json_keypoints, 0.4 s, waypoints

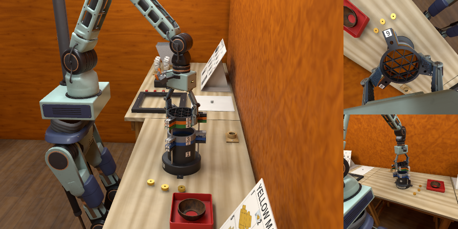R 450 -149 209, 0 0 -100, -83 56 0, 107. Base. Camera 505 -1315 718, -7 92 -39, 100 7 -1
{"arm": {"points": [450.3, -149.6, 328.5, 503.0, -185.0, 208.5, 397.9, -113.7, 208.5]}, "base": [0.0, 0.0, 0.000]}

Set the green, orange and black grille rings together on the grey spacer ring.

{"arm": {"points": [450.3, -149.6, 323.7, 499.2, -182.4, 203.8, 402.0, -116.4, 203.7]}}
